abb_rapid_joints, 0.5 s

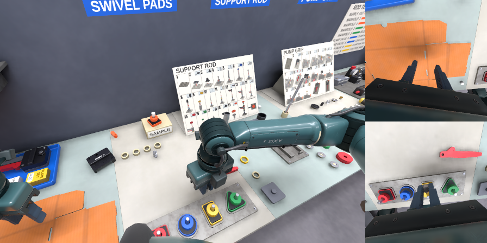R joints 70 46 -87 128 -107 90 -113, 328 -141 88, 0 0 -100, 26 -97 0, 15. L joints 69 76 -79 128 -100 85 -138, 343 301 114, 1 0 -100, -18 -98 0, 44. Torso joints 383. Base. Camera 112 -20 540, 74 -18 -65, -23 -97 0
T_ROB_R: MoveAbsJ [70.5,45.5,-86.6,128.3,-107.4,90.1,-112.7], vmax, fine, tool0;
T_ROB_R: g_MoveTo 14.6;
T_ROB_L: MoveAbsJ [69.2,75.6,-79.1,128.0,-100.5,85.4,-138.0], vmax, fine, tool0;
T_ROB_L: g_MoveTo 44.2;
Set_torso [382.6];
Set_base [0.0,0.0,0.0];

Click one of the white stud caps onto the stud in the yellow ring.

T_ROB_R: MoveAbsJ [69.8,47.4,-87.0,133.5,-108.0,90.7,-110.3], vmax, fine, tool0;
T_ROB_R: g_MoveTo 6.9;
Set_base [0.0,0.1,0.0];
